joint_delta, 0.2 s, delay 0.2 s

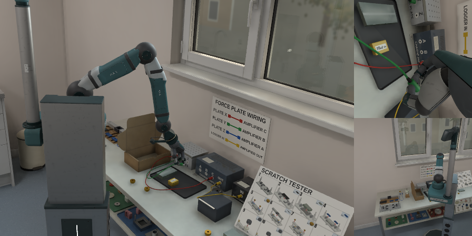R joints 85 51 120 -22 -59, 84 -474 159, -50 -19 -85, 74 -60 -30, 3, tips 18 34 106, 18 59 108, 7 45 63. Torso joints 872. Base. Camera -1466 -275 1012, 93 -10 -36, -9 -99 6

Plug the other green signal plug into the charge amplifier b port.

R465528428576368497t500505498i501494497m500500500 B500500500
